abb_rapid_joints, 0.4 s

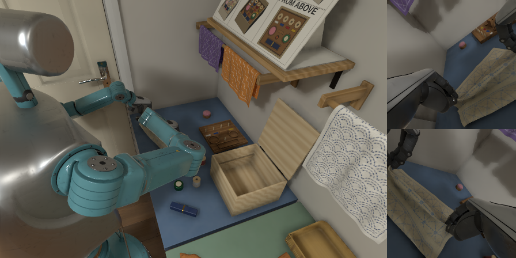R joints 70 7 -89 84 24 -82 88, 532 21 41, 2 0 -100, 100 -10 2, 0, tips 15 47 121, 22 55 124, 4 54 123. L joints 35 31 -31 102 22 -73 29, 559 215 61, 3 0 -100, -99 10 -3, 0, tips 13 -45 122, 20 -53 125, 4 -52 124. Torso joints 278. Base. Camera -18 -554 807, 59 46 -67, 63 -78 2
T_ROB_R: MoveAbsJ [70.1,7.0,-88.7,83.9,23.9,-81.8,88.0], vmax, fine, tool0;
T_ROB_R: g_MoveTo 0.0;
T_ROB_R: Set_thumb [14.7,47.0,121.4];
T_ROB_R: Set_index [21.9,55.3,124.2];
T_ROB_R: Set_middle [4.1,54.4,123.5];
T_ROB_L: MoveAbsJ [35.4,30.6,-31.5,102.0,21.9,-73.5,29.1], vmax, fine, tool0;
T_ROB_L: g_MoveTo 0.0;
T_ROB_L: Set_thumb [12.7,-45.0,121.8];
T_ROB_L: Set_index [20.4,-52.6,124.6];
T_ROB_L: Set_middle [3.9,-52.1,123.7];
Set_torso [277.9];
Set_base [0.0,0.0,0.0];

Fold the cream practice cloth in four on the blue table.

T_ROB_R: MoveAbsJ [71.5,7.8,-87.5,87.0,24.5,-84.7,87.5], vmax, fine, tool0;
T_ROB_R: Set_thumb [19.8,74.6,105.4];
T_ROB_R: Set_index [19.5,34.9,114.0];
T_ROB_R: Set_middle [4.8,46.1,119.2];
T_ROB_L: MoveAbsJ [35.5,30.6,-31.4,102.4,22.0,-74.0,29.2], vmax, fine, tool0;
T_ROB_L: Set_thumb [19.5,-74.5,104.8];
T_ROB_L: Set_index [19.6,-30.0,112.5];
T_ROB_L: Set_middle [4.8,-42.1,118.6];
Set_base [0.1,0.1,0.0];
